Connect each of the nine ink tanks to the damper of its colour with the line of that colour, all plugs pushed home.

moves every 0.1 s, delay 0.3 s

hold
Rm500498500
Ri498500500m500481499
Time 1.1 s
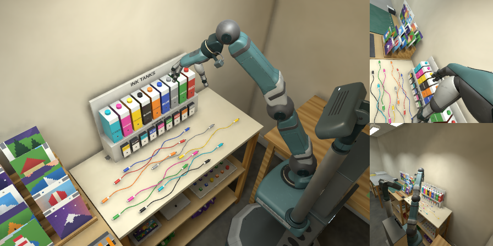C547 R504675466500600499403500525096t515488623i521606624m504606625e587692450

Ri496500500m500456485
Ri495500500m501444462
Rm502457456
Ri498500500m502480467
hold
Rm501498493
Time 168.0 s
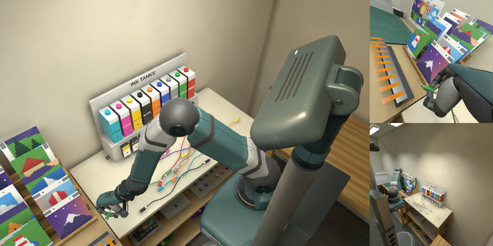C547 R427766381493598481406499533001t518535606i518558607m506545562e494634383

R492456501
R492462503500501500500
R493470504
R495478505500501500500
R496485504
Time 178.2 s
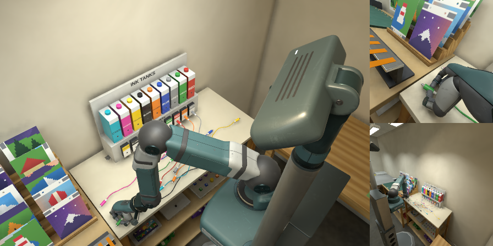C547 R432798388482595473414497551002t519535607i518557607m506545562e477662389

Rt499492500i499509500m500499507
Rt498496500i499506500m500498507
Rm500499507
Rm500500505
Ri500499500m500501504
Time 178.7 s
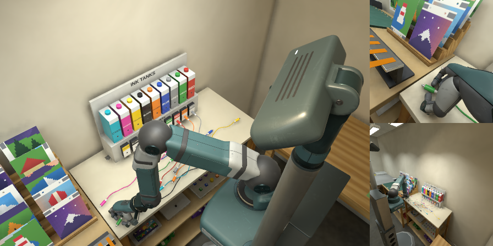C547 R432798388482595473414497551014t519526607i517567607m506543567e477662389

hold
hold
R501496502m500500501
R502488504501500500500
R506480509502500500500
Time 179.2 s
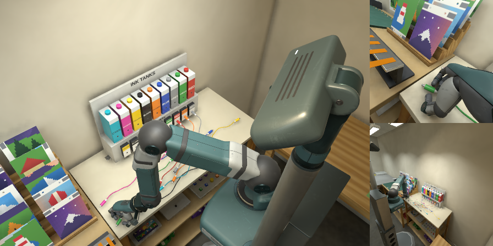C547 R432798388482595473414497551014t517527607i517567607m506543573e477662389

R511475516504499499500
R516475524506499498500
R520477531508498498500
R524479536510498498500
R526483539510499497500
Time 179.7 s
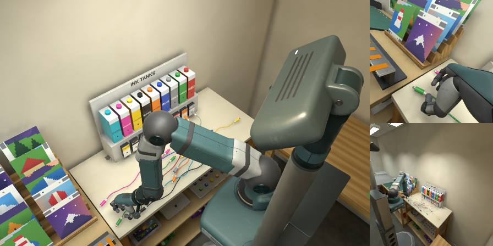C547 R435789394483596478413496550014t517527607i517567607m506543574e481655392

R526487540510499497500
R526490540510499496500
R526492541510499495500
R527495542510500495500
R527497542510500495500
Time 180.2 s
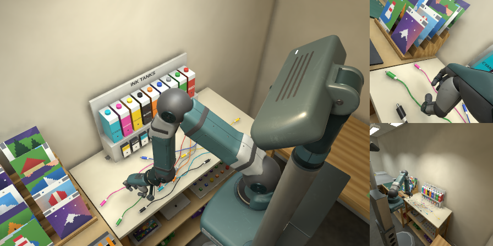C547 R449779414487599495412491547014t517527607i517567607m506543574e491643402

R528499541509500494500
R528501541509500494500
R527503542509500494500
R527506542509499493500
R528509542509499493500
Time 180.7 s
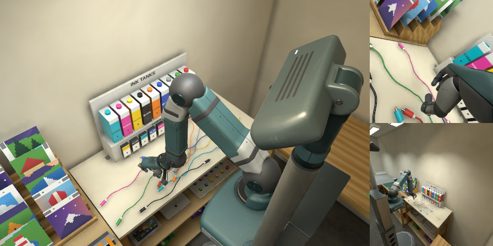C547 R464777436497599513411492544014t517527607i517567607m506543574e500640414

R527513540508500493500
R526516538507500493500
R522519533506499494500
R517520525505499495500
R511517516503500497500
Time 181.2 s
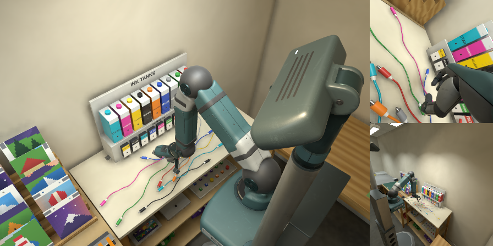C547 R477781456508596527410496543014t517527607i517567607m506543574e507643427

R506513508
R503508503501500499500
hold
hold
R500500500
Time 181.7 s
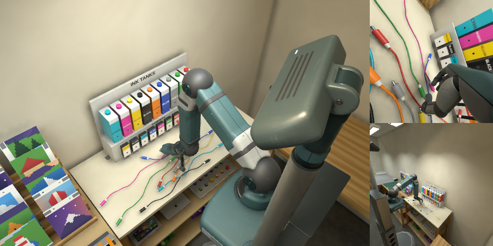C547 R485791468515593534409500542014t517527607i517567607m506543574e509653437

hold
R500504500500500500500
R499510500
R499514500
R500513500
R500511499
R500508499
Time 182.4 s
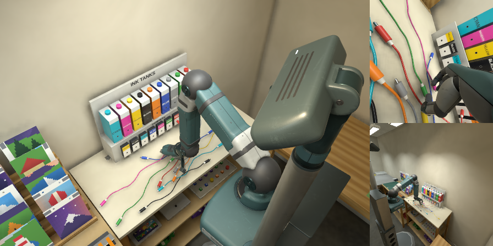C547 R485794468516593534409500541014t517527607i517567607m506543574e508655438

R500505500
Ri500500501
hold
Rt501500500
Ri500501501
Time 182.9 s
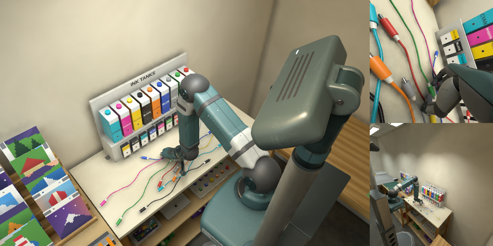C547 R485798468515593534409500541014t517526606i517567607m506543574e507660439

Rt501505500i500496501
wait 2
Ri501496501
Rt501502500i501496501
Rt500498500i500496501
Ri500496501
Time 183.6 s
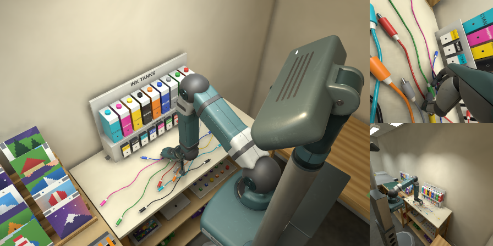C547 R485798468515593534409500541009t517530606i518564607m506543574e507660439

Ri500496501
Ri501496501
Ri501496501
Ri501496500
Ri500496500
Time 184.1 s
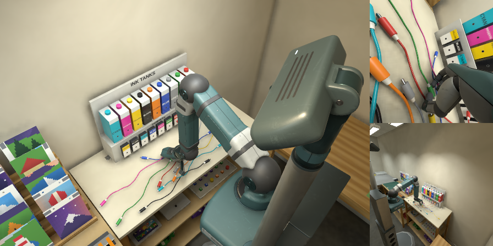C547 R485798469515593534409500541008t517529606i518560607m506543574e507660439

Rt501502500i500499500
Rt501507498i500495498m500500498
Rt502512495i502491495m500500497
R502503499t502513494i502489494m500500497
Ri502488494m500500497
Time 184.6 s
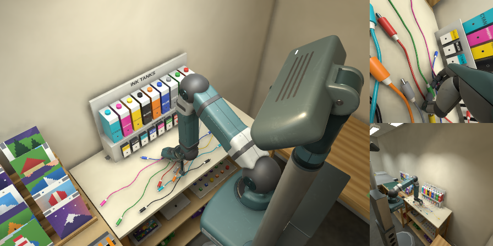C547 R485798469515593534409500541006t517529606i519556607m506543574e507660439

Rt502511495m500500497
Rm500500497
R501504499m500500497
hold
Rt502511494i501487494m500500497
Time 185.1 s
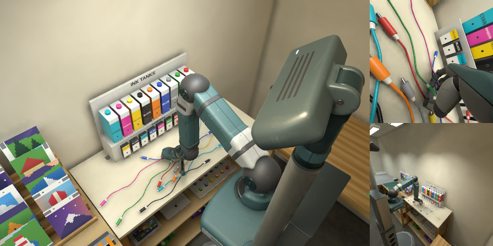C547 R485798468515593534409499542001t517534606i521556606m506543570e507660439

hold
Ri501487494m500500497
R502504502
hold
R502503501t501512493m500501499
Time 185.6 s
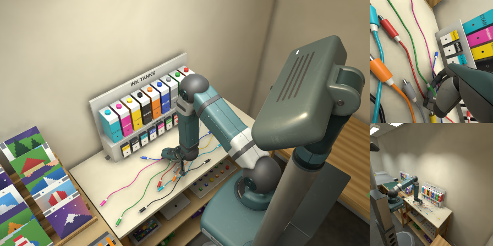C547 R485798468515593534409500541001t517534606i519556607m506543566e506660439

R502500501
R502497501
R502493501
R501488500t501509496i501489495m500501499
R500484500t501505498i500492497
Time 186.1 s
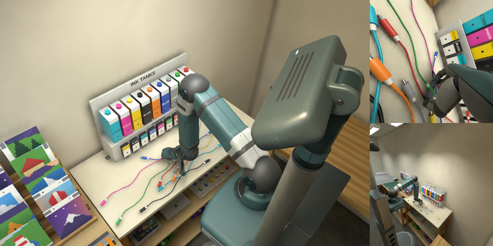C547 R485798468515593534409500541001t518534606i520556608m506544563e507660439

R500484500t501505497
R500486500
R500491501
hold
hold
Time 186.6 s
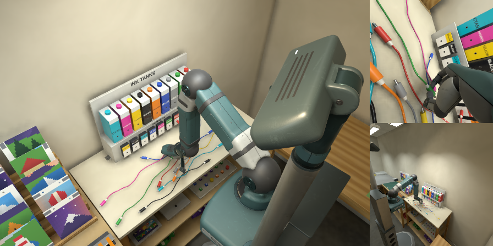C547 R485791468516593534409500541002t517533607i518556609m506545562e509653437

R500500500
hold
R503498502500501500500t501509495i502489494m500500501
R509495508500502499500t502513493i503486491
R513492513500501497500
R514488516500499495500
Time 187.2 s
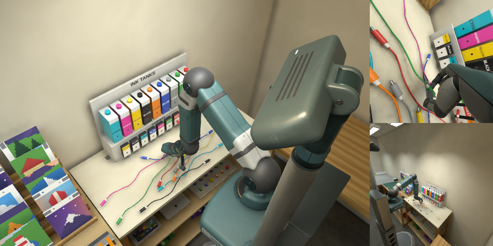C547 R485789468516593534409500542002t517533607i518556609m506545562e509651436

R513485517500497492500
R510485517500494490500
R508487516500491488500
R506489515499489488500
R505491513499489488500
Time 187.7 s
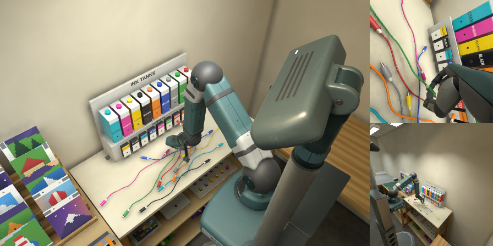C547 R492783476524591534409509540002t517534607i519555609m506545563e515645436

R503492512499489489500
R502494511498488489500
R502496511498488490500
R502497512498488490500
R502498511498487490500
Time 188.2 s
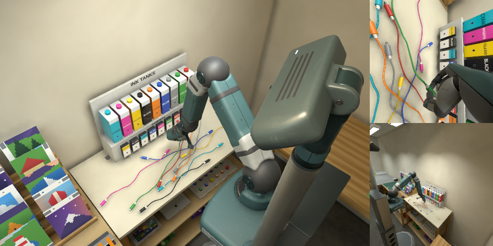C547 R495778483535585539407530520002t517534607i519555609m506545563e520640435

R501499510498487491500
R500501510497487491500
R500502510497487491500
R499503511497486492500
R499505511497486492500t502513492m500500499
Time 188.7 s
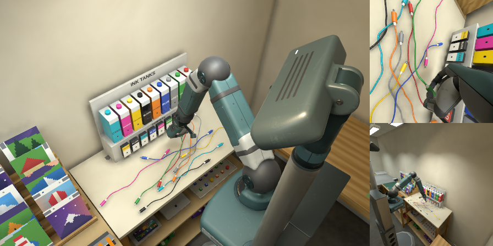C547 R496776489540580545412547496002t517534607i519555609m506545563e521641436

R499506511497486493500
R498507511496487493500
R496509511496487493500
R494511512496486494500t502514492i503485490
R492512513497487495500t502513493i503486491
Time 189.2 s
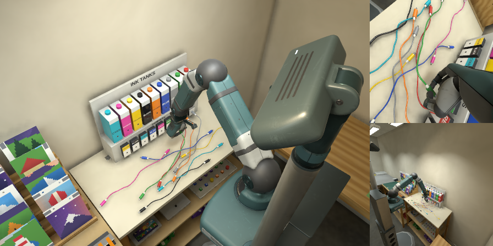C547 R495779495539576551424559471002t517534607i519555609m506545562e519646439

R490512513497489496500t502515491i503484489
R488511513498491497500t502514492i503485490
R487509511499494498500
R488507509499496499500t502517490i503483488
R491504506t502513493i503486491
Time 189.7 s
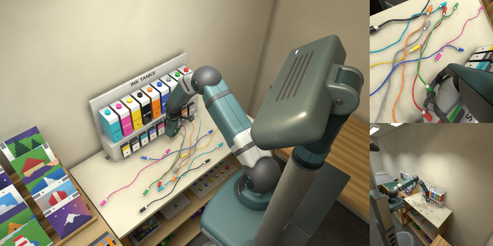C547 R491785502535576554440563450002t516534607i519555609m506545562e516656444

hold
Rt503512493i503486491
hold
hold
R498501502501501501500
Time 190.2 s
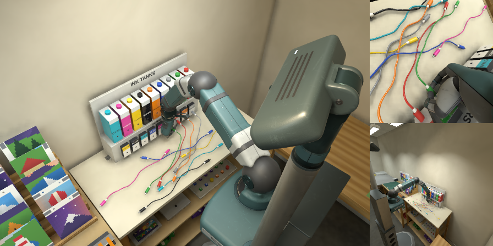C547 R486787506533577555444563447001t515534607i518555609m506545562e514662446

R497502505502501502500
R496501506
R496500505
R497500503
R498500502
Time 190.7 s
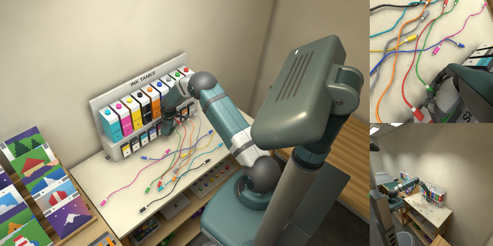C547 R485788507533576556442563448001t516534607i519555609m506545562e514663446

R498499502t502514492i503485489
R498498502t502516490i504482487
R499497502t503519488i505480485
R499497501t503521486i505478483
R499497501t503523484i505477480
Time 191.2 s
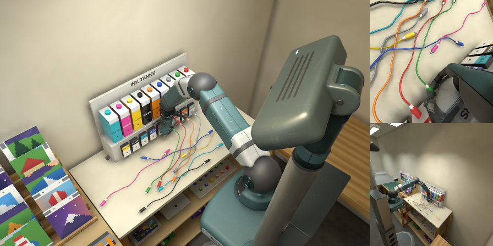C547 R484788508532576556442563448001t516534606i519555609m506545562e513664446

R499497501t504526482i506475478
R499498502
R498500502501499500500t505525482
R497501501501498500500
R496501501501497500500
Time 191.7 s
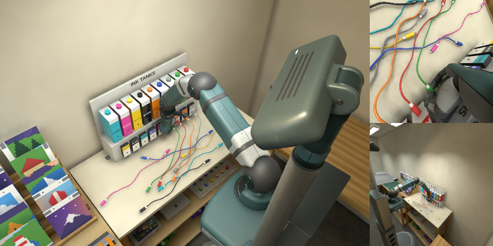C547 R484787509533576556442563448000t515535606i519555609m506545562e513663446

R496500502501497500500
R496499503501496500500
R496499504501496500500
R495499504501497500500
R495499503501498500500
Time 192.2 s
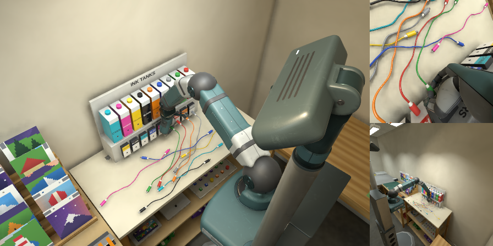C547 R484787509530575558444564447000t516535606i519555609m506545562e513664446

hold
hold
hold
R499500501t502520487i504479484
R500501499500500500500t500507497i501492496
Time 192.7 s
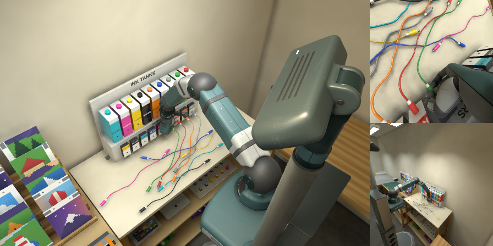C547 R483787510528575560446564446000t517535606i519555609m506545562e513664446

Rt500499500i500501500
R500501499t500497500i500503500
R503501496501501501500t500495499i500505499
R507502493501502501500t500494500i499507498m500499505
R508502491502503502500t500496499i499505499m500498507
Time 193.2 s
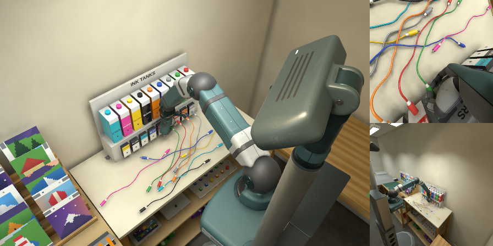C547 R483787509528575560446564446003t517533607i518557609m506545562e513664446

R508501492502503502500t500499500m500499508
R505500495501502501500t501503500i500499500m500500507
Ri500499500m500500505
R500500500t500503500m500500502
Rm500500502
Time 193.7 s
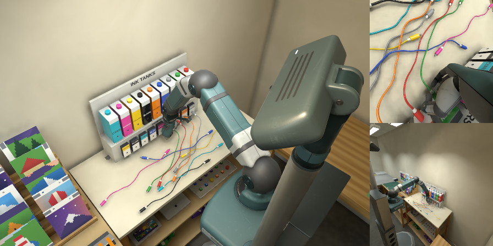C547 R487788506529574561442564450011t517528606i518563608m506543570e514661445

R500500500t500504500i501495500
hold
Rt500504500i500495500
Ri500495500
Rt500501500i500495500
Rt500497500i501495500
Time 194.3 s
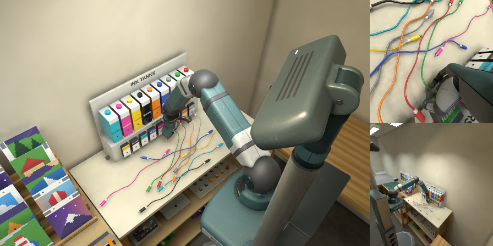C547 R487788506529574561442564450004t518533607i519559608m506543574e514660445

Ri501495499
Ri501495499
Ri500495499
Rt500501500i499500500
Rt500504498i500498498m500500499
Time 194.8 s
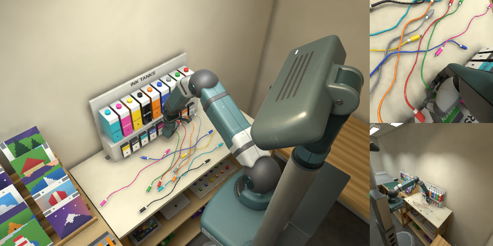C547 R487788506529574561442564450000t518533607i519553608m506543574e514660445

Rt501506498i501497498m500500497
hold
Rt500504498i501496498m500500497
Rt500504498m500500497
Ri500496498m500500497
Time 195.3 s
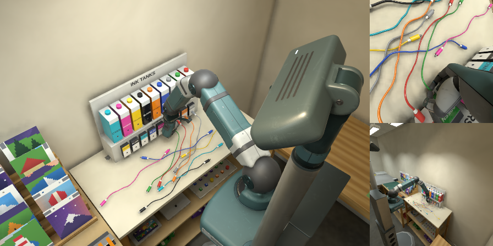C547 R487788506529574561442564450000t518534606i519550607m506544573e514660445

Rt500504498m500500497
Rm500500497
Rm500500497
Rt500505498i501495497m500500497
R499498500t500508497i501493496
